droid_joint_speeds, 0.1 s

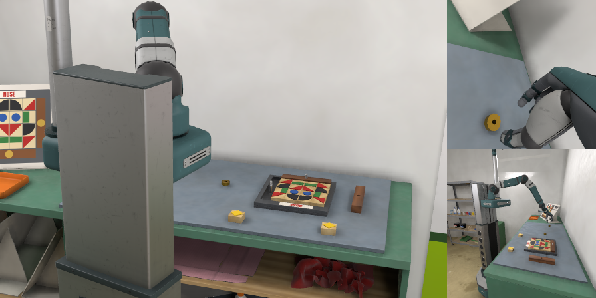R joints -39 67 82 -7 -18, 575 417 86, 16 -11 -98, 61 79 1, 28, tips 15 17 124, 15 76 126, 6 43 74. Torso joints 810. Base. Camera -1081 -833 821, 82 47 -33, 51 -86 2

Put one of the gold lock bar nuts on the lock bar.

[-0.01, 0.38, -0.26, -0.12, 0.00, 0.71, 0.000, 0.000, 0.000, 0.000, 0.000, 0.000, 0.000, 0.000, 0.000, 0.001, 0.000, 0.000, 0.00]
